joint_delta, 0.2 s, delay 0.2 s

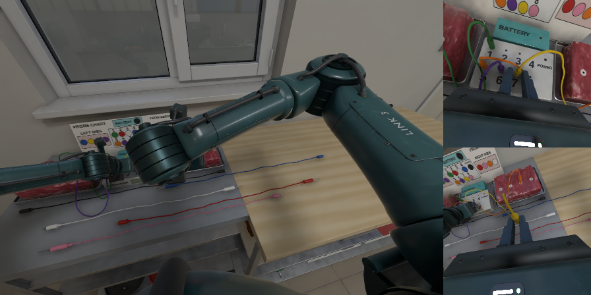R joints 103 12 -95 120 59 -100 112, 424 3 230, 69 -6 -72, -9 -100 0, 11. L joints 92 41 -118 93 40 -44 83, 623 223 62, 69 0 -72, 0 -100 0, 19. Torso joints 375. Base. Head -14 39. Camera 112 -21 515, 75 -19 -63, -25 -97 0

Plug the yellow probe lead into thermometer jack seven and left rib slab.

R500500500501500500500489 L538538498579505460505500 B500500500
